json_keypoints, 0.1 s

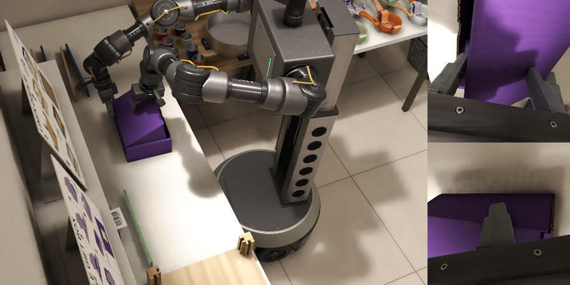R 672 -55 74, -14 39 -91, 13 -91 -40, 0. L 547 -25 130, 11 -16 -98, 98 16 9, 79. Base. Camera 681 1334 1675, -18 -59 -79, -98 21 6
{"right": {"points": [688.8, -101.6, 183.0, 671.2, -46.1, 77.7, 673.8, -64.2, 69.6]}, "left": {"points": [533.9, -6.2, 248.1, 596.2, -17.6, 134.8, 498.5, -33.1, 126.1]}, "base": [0.0, 0.0, 0.000]}

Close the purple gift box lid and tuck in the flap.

{"right": {"points": [689.0, -101.5, 182.1, 670.7, -46.1, 76.8, 673.3, -64.2, 68.7]}, "left": {"points": [520.4, -7.8, 233.8, 588.8, -17.6, 124.0, 492.3, -33.9, 109.9]}}
